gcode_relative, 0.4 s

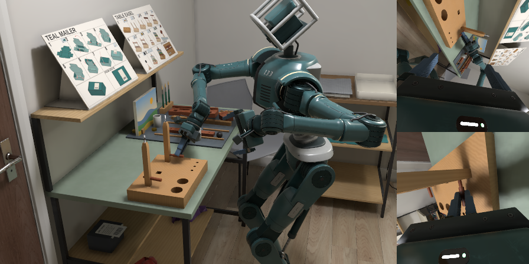R 486 89 84, 50 47 -73, -28 -71 -64, 11. L 309 357 273, 44 -75 -49, 24 -43 87, 110. Base. Camera 509 1629 835, -6 -92 -39, -100 8 -3

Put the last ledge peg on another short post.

T1 G91 G1 X8.7 Y-3.6 Z0.5 A0.0 B0.0 C0.0 S0.0
